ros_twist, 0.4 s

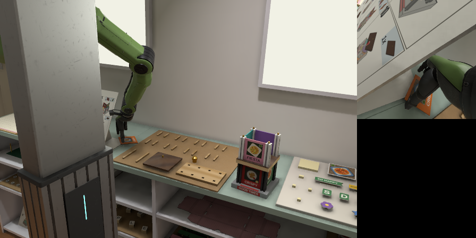R 197 -525 32, 3 6 -100, 84 -55 0, 63, tips 15 -6 125, 15 100 125, 6 44 75, -10 40 66. Base. Camera -885 533 685, 53 -77 -35, -82 -57 1

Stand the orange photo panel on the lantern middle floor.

twist: {linear: {x: -0.002, y: -0.003, z: -0.037}, angular: {x: 0.02, y: -0.03, z: -0.15}}
gripper: {position: 0.064}
thumb: {thumb_x: 0.000, thumb_y: 0.000, thumb_z: 0.000}
index: {index_x: 0.000, index_y: 0.000, index_z: 0.000}
middle: {middle_x: 0.000, middle_y: 0.000, middle_z: 0.000}
ring: {ring_x: 0.000, ring_y: 0.000, ring_z: 0.000}
cmd_vel: {linear: {x: 0.000, y: 0.000}, angular: {z: 0.000}}
